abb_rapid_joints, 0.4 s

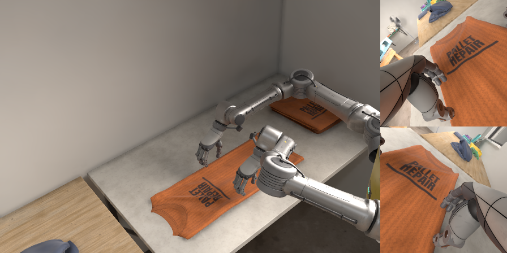R joints 82 64 -83 90 105 -42 -13, 743 -252 52, 1 1 -100, 64 77 2, 60, tips 12 12 134, 25 89 136, 7 89 135, -11 89 131. L joints 105 12 -93 96 84 -101 153, 578 -115 52, 1 1 -100, -63 -77 -1, 60, tips 12 -13 134, 25 -89 135, 7 -89 135, -11 -89 132. Torso joints 574. Base. Camera 468 993 1195, 22 -77 -60, -97 -22 -8
T_ROB_R: MoveAbsJ [82.1,64.0,-83.0,90.0,104.9,-42.2,-12.6], vmax, fine, tool0;
T_ROB_R: g_MoveTo 60.4;
T_ROB_R: Set_thumb [12.3,12.4,133.8];
T_ROB_R: Set_index [24.6,89.0,135.5];
T_ROB_R: Set_middle [6.5,89.0,135.1];
T_ROB_R: Set_ring [-11.3,89.1,131.2];
T_ROB_L: MoveAbsJ [105.4,11.7,-93.4,95.6,84.1,-100.6,153.4], vmax, fine, tool0;
T_ROB_L: g_MoveTo 59.9;
T_ROB_L: Set_thumb [12.4,-12.5,133.9];
T_ROB_L: Set_index [25.1,-88.5,135.1];
T_ROB_L: Set_middle [6.6,-88.8,135.4];
T_ROB_L: Set_ring [-11.4,-89.4,131.6];
Set_torso [574.3];
Set_base [0.0,0.0,0.0];

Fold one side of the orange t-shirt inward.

T_ROB_R: MoveAbsJ [80.7,63.3,-83.5,90.2,103.5,-40.6,-12.0], vmax, fine, tool0;
T_ROB_R: g_MoveTo 60.7;
T_ROB_R: Set_thumb [12.4,12.1,133.6];
T_ROB_R: Set_index [24.6,89.6,135.5];
T_ROB_R: Set_middle [6.5,88.9,135.0];
T_ROB_R: Set_ring [-11.4,89.3,131.0];
T_ROB_L: MoveAbsJ [104.0,11.0,-94.5,95.1,82.7,-99.8,153.8], vmax, fine, tool0;
T_ROB_L: g_MoveTo 60.4;
T_ROB_L: Set_thumb [12.4,-12.2,133.6];
T_ROB_L: Set_index [25.2,-89.0,135.4];
T_ROB_L: Set_middle [6.6,-89.3,135.4];
T_ROB_L: Set_ring [-11.4,-89.5,131.6];
Set_base [0.1,0.2,0.0];
